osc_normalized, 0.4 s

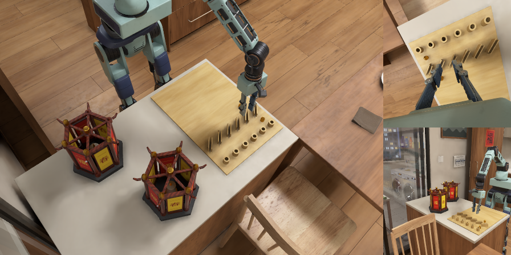R 658 101 126, 12 -2 -99, -12 -99 1, 33. Base. Camera 1043 -599 1190, -37 37 -85, 66 75 4

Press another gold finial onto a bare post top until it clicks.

[0.231, 0.419, -0.199, -0.001, -0.015, 0.041, 0.52, 0.000, 0.000, 0.000]
